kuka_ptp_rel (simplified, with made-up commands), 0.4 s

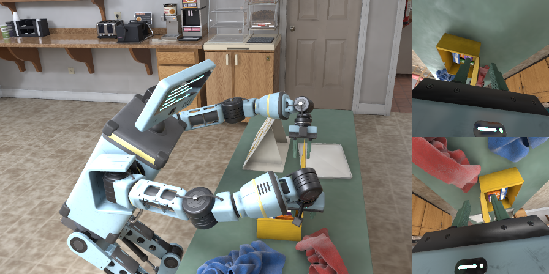R joints 124 28 -65 42 -77 99 -70, 684 -247 181, 0 54 -84, -100 3 1, 46. L joints 134 19 -91 36 -58 91 -71, 694 174 180, -2 -48 -88, 100 -1 -2, 42. Torso joints 304. Base. Camera 608 -1392 952, -18 90 -40, 98 17 -5

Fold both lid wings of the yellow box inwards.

R: PTP_REL {A1 -2.17, A2 -0.92, A3 -0.18, A4 4.95, A5 -0.40, A6 -3.58, A7 4.79}
R: GRIP(37.9)
L: PTP_REL {A1 -2.15, A2 -0.43, A3 1.15, A4 4.06, A5 0.50, A6 -4.40, A7 2.98}
L: GRIP(35.9)
